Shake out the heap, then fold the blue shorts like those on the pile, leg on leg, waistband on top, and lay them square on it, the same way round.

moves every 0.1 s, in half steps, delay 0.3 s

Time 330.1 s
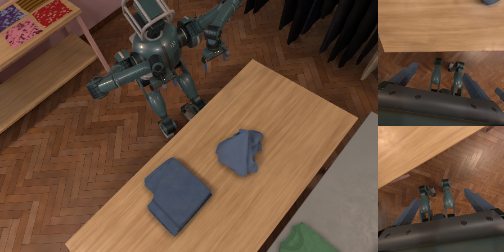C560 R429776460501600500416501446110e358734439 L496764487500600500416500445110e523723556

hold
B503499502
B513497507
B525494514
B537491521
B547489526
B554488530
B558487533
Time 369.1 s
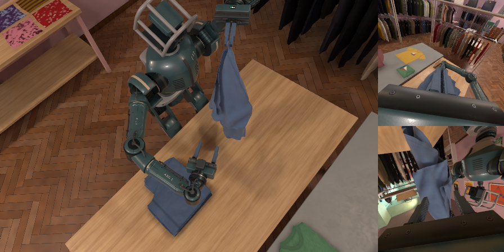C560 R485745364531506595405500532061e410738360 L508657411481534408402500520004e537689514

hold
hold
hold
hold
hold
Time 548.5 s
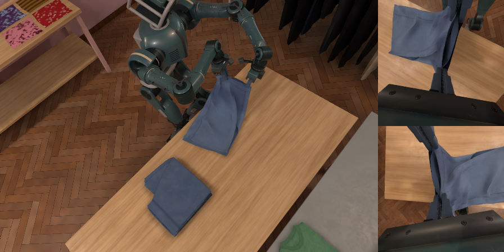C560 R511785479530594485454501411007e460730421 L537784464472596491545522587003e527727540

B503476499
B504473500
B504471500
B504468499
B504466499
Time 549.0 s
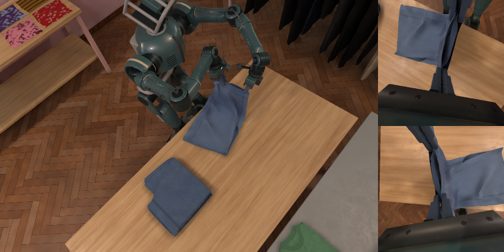C560 R507784469530594485454501411007e456730411 L533784454472596491545522587003e523727530

B504465500
B505464500
B505463500
B505463499
B505463499
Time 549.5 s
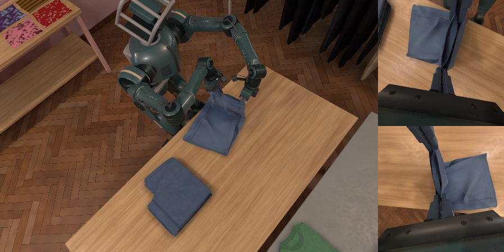C560 R500784452530594485453501411007e449730394 L526784437472596491545521586003e517727513

B505463499
B504464500
B504466500
B504467500
B504469499
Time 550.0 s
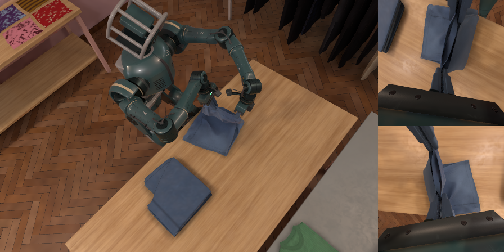C560 R493784433530594485453501412007e442730374 L519784417472596491546521586003e509727493

B504472499
B503475500
B503478500
B502481500
B502484500
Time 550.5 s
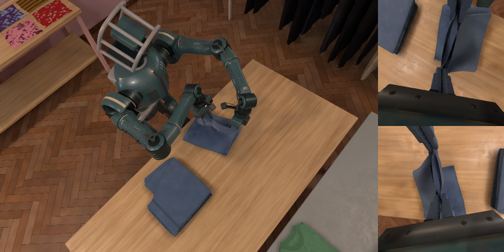C560 R486784415530594485453501412007e435730357 L512784400472596491546521586003e503727476

B502488500
B501492499
hold
hold
hold
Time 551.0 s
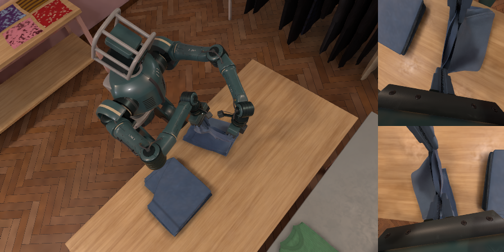C560 R482784406530594485453501412007e431730348 L508784391472596491546521586003e499727467

hold
hold
hold
hold
hold
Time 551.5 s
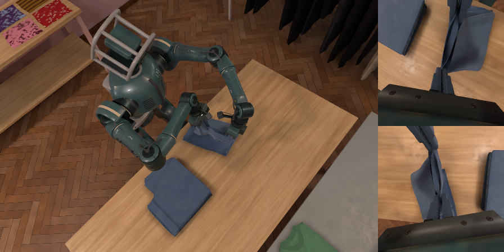C560 R482784405530594485453501412007e431730347 L508784390472596491546521586003e499727466

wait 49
R497504498 L498504496
R493510493501500498500 L493510493501500498500
R489518488502500497500 L489518488502500497500
R486522484502500497500 L486524484502500497500
R485526483505500496500 L486530481503500495500
R483532482505500496500 L484532480503500495500
R481534481503500495500 L484534480503500495500
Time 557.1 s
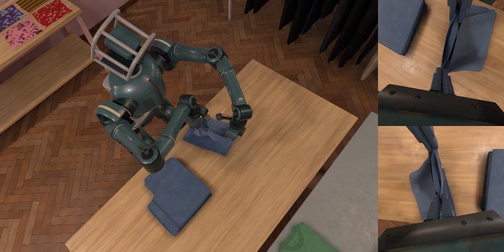C560 R480787404532594485453502412007e429732345 L506787389473596492546520586003e498728464

R483534482503500495500 L485536483503498495500
R485536483505500496500 L486538484503498495500
R485536486505500496500 L486538484503500495500
R487538487506500494500 L487538487505500496500
R487538487506500494500 L489538488506500494500
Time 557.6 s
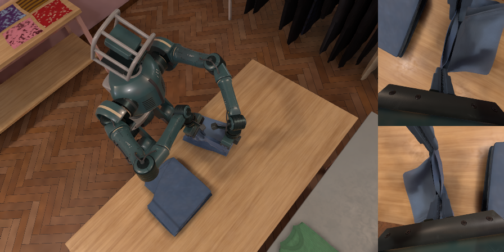C560 R476796399536593489453507412007e422738338 L502796384477597495546515587003e495732458

R486538489505500496500 L489538488506500494500
R488540490505500496500 L489540488505500496500
R491540492505500496500 L492542490505500496500
R491540492505500496500 L493542493503500495500
R492542495 L493542493504500493500
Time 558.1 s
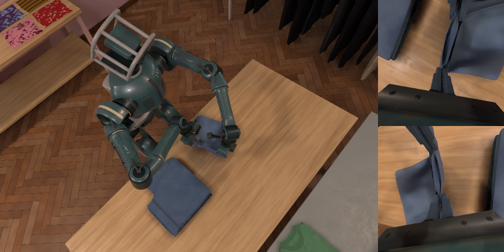C560 R472806395540592493454514413007e415745333 L498806380482598500547509588003e491738451

R493542496502500497500 L494542494506500494500
R496536495502502497500 L496538495
R495532497502502497500 L497532498502500497500
R496524500 L498524499502500497500
R498518499501500498500 L499518497502500497500
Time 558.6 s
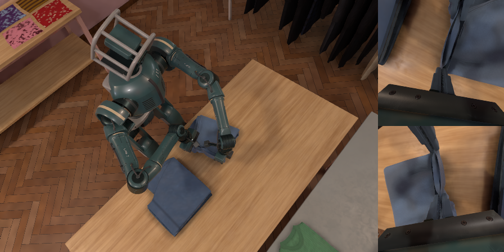C560 R470818393543590496454519413007e410753331 L496818377486599505547502588003e486745445

R500510500 L501510498
L500504500
hold
hold
hold
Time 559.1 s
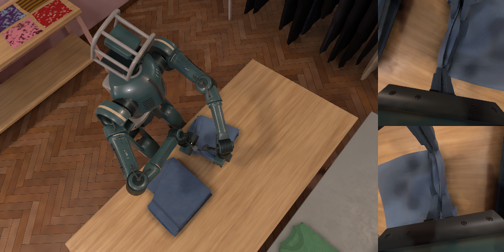C560 R470824392545589497454521414007e409757331 L496824377488599507547500588003e484749443

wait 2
R497500498503498499500 L499502497
R494500494506498499500 L497502493498500496500
R493502488507500500500 L493502488497500493500
R491502487510500499500 L493500486495500492500e499502497
R491502485510498499500 L492500483495502492500
R491502485510498499500 L494502484495500492500
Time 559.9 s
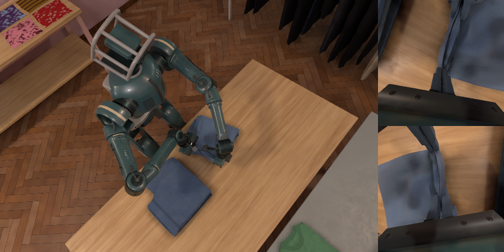C560 R469824391546589499454522414007e407757330 L495824376489599506547500588003e484749443

R493502488507500500500 L494502487497500493500
R495502492506500499500 L495500492499500494500
hold
L501500498
hold
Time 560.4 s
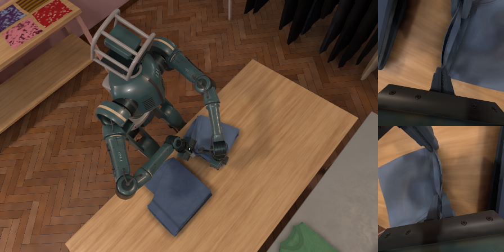C560 R467824388546588507455530416007e398756326 L493825372495600502547500588003e483749442

hold
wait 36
R496500495499500502506 L497500493497500501510
R493500488498500503517 L493500488494500501521
R491500487495498504500 L491500487492502502500
R493500486495498504508 L490500486490500501513
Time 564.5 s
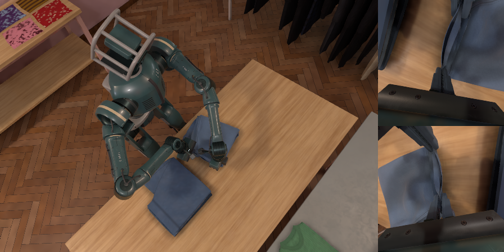C560 R467824387547588508455531416007e396757326 L493824372497600502547500588003e482748442

R490500482492500505500 L490500482487500501500
R488500478490500505500e498484496 L488500478486500503500
R486496477488500504500 L486498477486500503500
R489492476488500507500 L486492477486500503500
R490484479489500510500 L489482481487498501500
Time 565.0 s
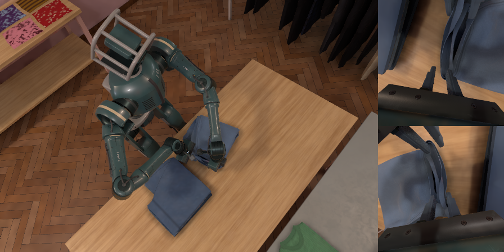C560 R465824383543590504455526414026e395755325 L491824368496600494547508588026e483748443

R493476486489500510513 L491474487490498501512
R495472497493500507500 L498472496
R498472506497500505500 L503472507502500501500
R500464514498500506500 L506462513504502500500
R499452521496500509511 L510452518506502499511
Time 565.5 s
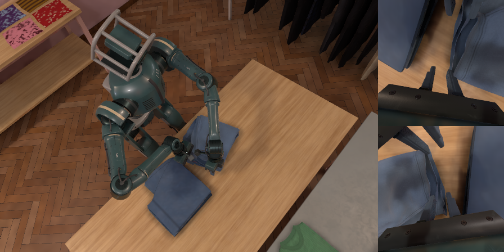C560 R461821378537593494454513412026e395750325 L488821362494598482546519587032e485746444

R498448529495498511500 L514448526507500500500
R498448537497498512500 L515450531509500501500
R501452543500500512500 L518454535507500500500
R502456549501500510500 L519456536506500499500
R500460555501500510500 L523460541504500498500
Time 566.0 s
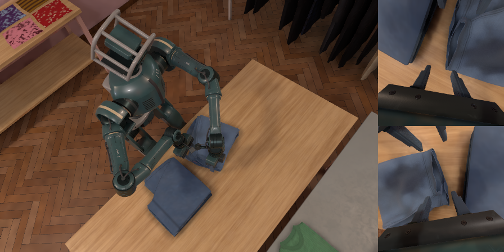C560 R461810383530595492454507412050e402743327 L490810367494599486547516587049e488738448

R502464560502500508500e557468537 L526464545504500498500
R503468566503500509500 L527468546506500499500
R504470567502500511500 L529472547506500499500
R503478566501500510500 L527478546504500498500
R503484562501500506500 L525484542504500498500
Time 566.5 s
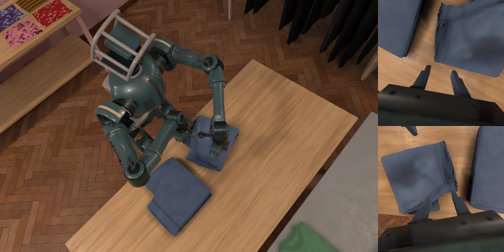C560 R461798397520598492453503412050e416735335 L495798377495599490547511588049e493729456

R505490548502500504500 L519490534504500498500
R503496533502500504500 L512496522
R501500517 L507500512
hold
hold
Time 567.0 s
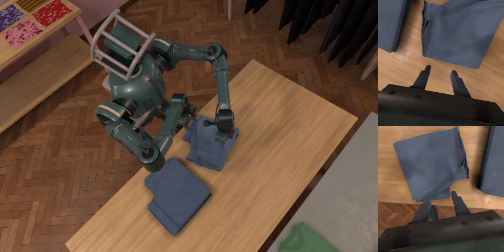C560 R462792414513599493453500412050e431731347 L502792389497600494547507588049e498724466

hold
B500501500
B500504499
B501509498
B501513498
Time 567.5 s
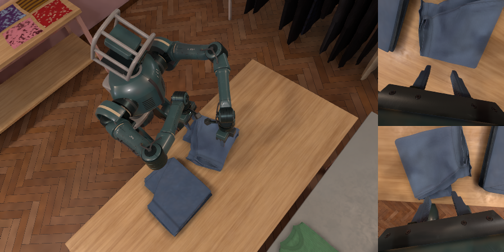C560 R462792416512599494453500412050e432731348 L503792391497600495547506588049e498723467

B501517497
B502521496
B502525495
B502528495
B502530495
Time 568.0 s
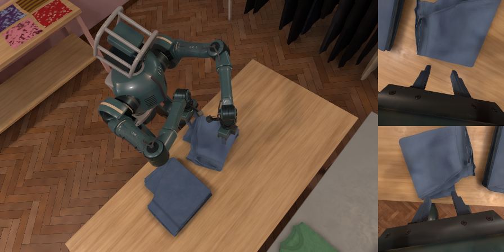C560 R465792420512599494453501412050e434731353 L506792395497600495548506588049e501724471

B503532494
B503534493
B503536493
B503537494
B503537494
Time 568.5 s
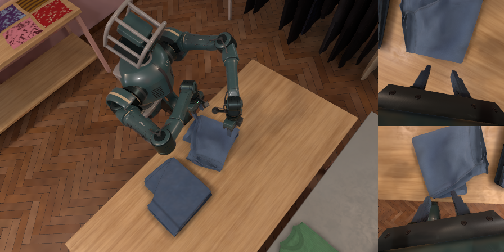C560 R473792432512599494451500413050e441731365 L513792405497600495549506587049e510724482

B503536493
B503535493
B503534493
B502532494
B502530495
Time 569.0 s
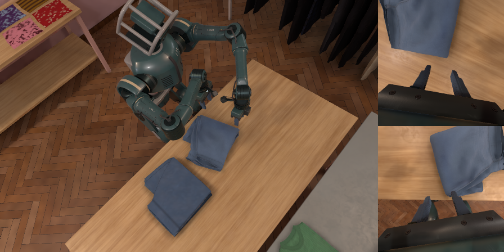C560 R484792447512599493449500414050e450731381 L523792419497600495552506585049e522724496

B502527495
B502524495
B502520496
B501517497
B501513498
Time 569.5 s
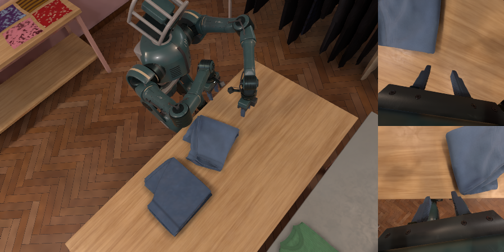C560 R493792460511599493447500415050e458731394 L532792431497600495554506584049e533724508

B501508499
hold
hold
hold
hold
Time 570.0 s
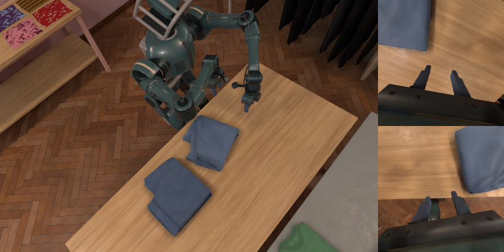C560 R498792466511599493446500416050e462731401 L537792437497600495554506584049e538724513

R496504495496500502511 L496504500496500502511
R489510491494500506500 L488510500493498503500
R484516487490498508500 L481516500491498506500
R480522483486498510500 L478520498487498509500
R479526477484498514500 L473524494484496511500
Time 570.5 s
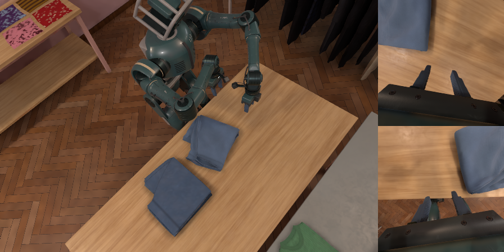C560 R497792465511599492446499416055e462731401 L536792436496600494554507584052e539724514

R476530475480498516500 L470528495482496512500
R476530475480498516500 L471530493481496511500
R479530477480498516500 L474528493481496511500
R479530477480496516500 L475528491481496511500
R479530477480496516500 L478530490481496511500
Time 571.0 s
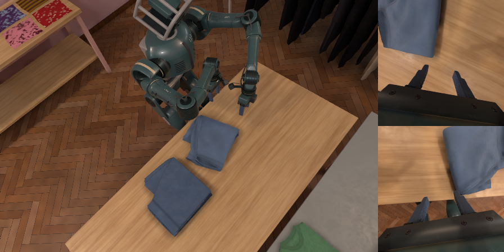C560 R492798460500598479448482416061e465732403 L530798435488597481551522583060e543727519

R484530478480498516500 L479530489482496512500
R485530479480498516500 L481530488481496511500
R485530479480498516500 L483530486481498511500
R486530481480500516500e524498532 L484528487481498511500
R489530481480502516500e526490538 L486528484478498512500
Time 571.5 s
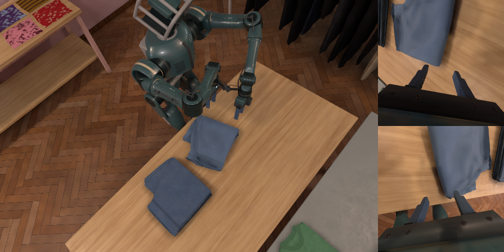C560 R486807453486591461455459421061e470735408 L523807433479591463544542579060e547735524

R490528482481502514500e523504534 L491528485478500512500
R491526485482502512500 L494526484480500509500
R493522486484502511500 L494522484483500508500
R495516490487502509500 L496518488488500507500
R497512493493502507500 L500512493492500505500
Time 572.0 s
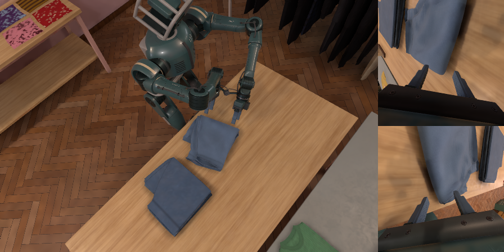C560 R483815448473579445463438431061e477736416 L519815429470579446537562569060e549747528

L500506496493500503500
hold
hold
hold
hold
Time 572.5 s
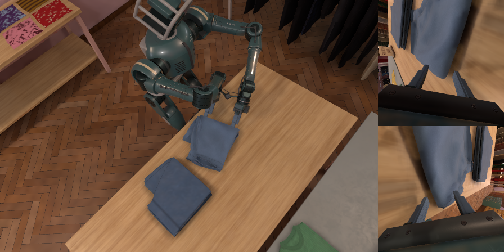C560 R482820445466570438467429438061e479741420 L518820426466571438534571562060e549755530

hold
R500504500 L498502499
R500508500498500499500 L497506498
R498510499 L498510499
R498510499 L498510499
R498510499 L498508499
R498510499 L498508499
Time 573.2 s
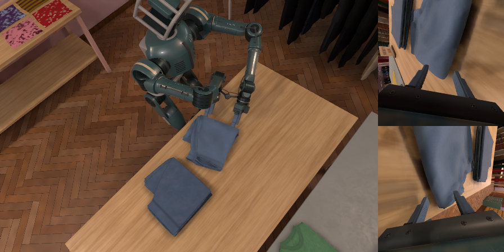C560 R482820445466570438466429438061e480741420 L518820426466570438534571562060e549756529

R499510497 L498510499503500499500
R501508498501500498500 L499510497
L501504498500500500500
hold
L500500500
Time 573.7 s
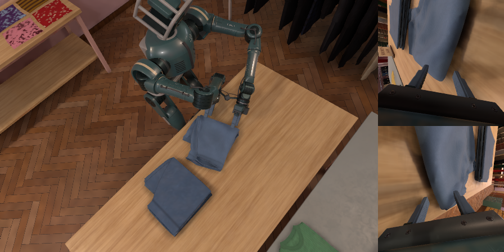C560 R481823445466570437466429438061e480743420 L517823425466571438534570562060e548757528

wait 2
R498502499
hold
R499502497 L498500499
R499502497
R498504496 L499502497
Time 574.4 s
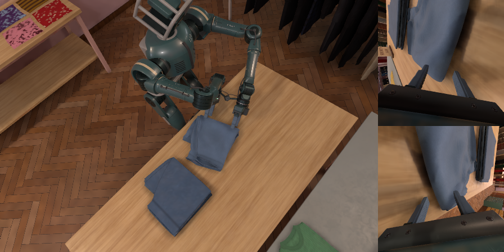C560 R481824445467571438466429438061e480743420 L518824425466571438534570562060e548758528

R497504493 L498502496
R495502492 L498500496
R495500492 L497500493
R495500492 L497500491
R495500492 L495500492
R497500491 L495500492
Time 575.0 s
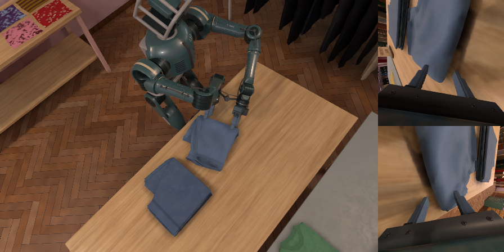C560 R481824444467571438466430437061e479743419 L517824425466571438534570562060e548758527

R497500491 L497502491
R495500492 L497502491
R495500492 L494502491
R495502490 L494500491
R495502490 L495502492
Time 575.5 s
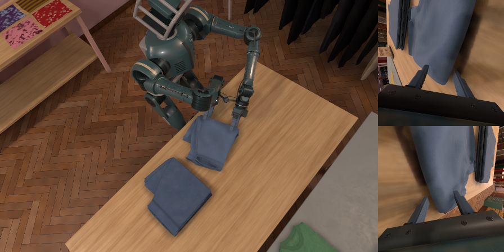C560 R480824442467571438466430438061e478743418 L516824422466571438534570562060e547758525

R495502490 L497502491
R495500492 L495502490
R495500492 L494500491
R496498495 L496500495
R498498496 L499498497
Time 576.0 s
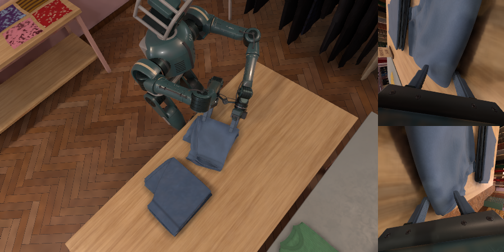C560 R479824440467571438466430438061e477742416 L515824420466571438534570562060e546758523

R498500496 L499498497
hold
hold
hold
R500502500500500500494 L498502499500500500495
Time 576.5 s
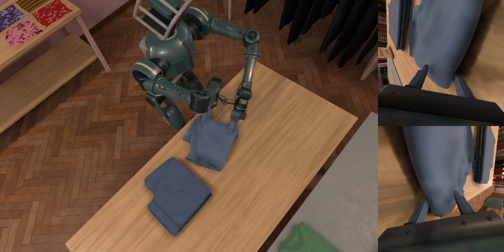C560 R478824438467571438466430438061e476742415 L514824418466571438534570562060e545758521

R500504500500500500489 L498504499500500500490
R498504499
R498504499500500500494 L501504498500500500494
R499504497 L499506497
R501504498500500500495 L498504499500500500495
R500504500 L498504499
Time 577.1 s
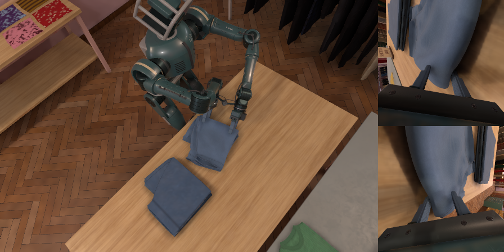C560 R478824438467571438466429438050e476742415 L514825418466571438534570562050e545759521

R500504500500500500494 L500504500500500500495
R500504500 L500504500
R498504499500500500495 L498504499500500500495
R499504497 L498506499
R501504498500500500495 L498506499500500500495
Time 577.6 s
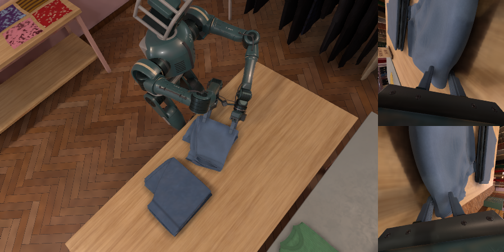C560 R478825438467571438466429438035e476743415 L514826418466571438534570563035e545759520

R500504500
R500504500500500500495 L501504498500500500494
R498504499 L501506498
R498504499500500500494 L498506499500500500494
R498506499
